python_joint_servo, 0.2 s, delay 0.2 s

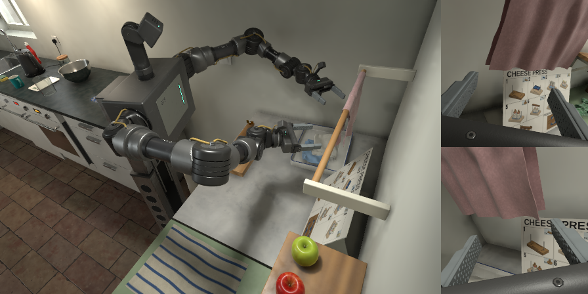R joints 99 20 -123 107 13 -63 -69, 681 -22 371, 92 36 -14, 34 -93 -10, 90. L joints 95 45 -123 79 22 16 -77, 746 232 371, 64 -76 -14, -75 -65 10, 90. Torso joints 816. Base. Camera 667 -805 1026, -31 69 -66, 95 29 -14
right.servo_j([1.727, 0.351, -2.140, 1.872, 0.235, -1.091, -1.205])
right.gripper.move(0.090)
left.servo_j([1.664, 0.794, -2.138, 1.383, 0.376, 0.283, -1.348])
left.gripper.move(0.090)
torso.move(0.816)
base.move(0.000, 0.000, 0.000)

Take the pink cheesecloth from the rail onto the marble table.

right.servo_j([1.721, 0.338, -2.139, 1.837, 0.231, -1.072, -1.205])
left.servo_j([1.647, 0.766, -2.127, 1.352, 0.386, 0.279, -1.349])
